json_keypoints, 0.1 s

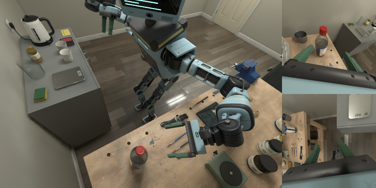R 378 -46 358, 34 31 -89, 20 -95 -25, 62. L 395 612 246, 74 -44 -51, -51 -86 1, 100. Camera 601 672 755, -35 -49 -80, -86 50 7
{"right": {"points": [337.5, -83.8, 464.8, 369.5, -7.6, 368.6, 386.3, -85.4, 347.7]}, "left": {"points": [306.9, 664.9, 307.8, 364.9, 560.5, 246.7, 425.7, 663.9, 245.4]}}

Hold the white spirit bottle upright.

{"right": {"points": [344.8, -71.4, 467.1, 376.7, -1.4, 366.2, 384.4, -81.1, 346.9]}, "left": {"points": [318.4, 680.4, 261.7, 388.7, 576.4, 214.5, 444.0, 682.8, 214.7]}}
